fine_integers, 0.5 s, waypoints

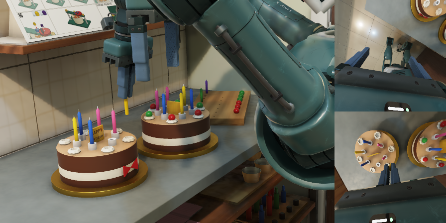R 488 -41 186, 20 -6 -98, -25 -97 0, 7. L 307 173 287, 0 0 -100, 0 -100 0, 110. Base. Camera -16 891 427, 39 -88 -27, -92 -38 -6
48822,-4098,18645,30703,-3822,3253,650,30731,17281,28700,-31412,3,-2,11000,0,0,0

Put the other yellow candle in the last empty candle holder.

50035,1405,15848,30751,-3813,3305,418,30727,17275,28737,-31420,8,-8,11000,-8,-6,0
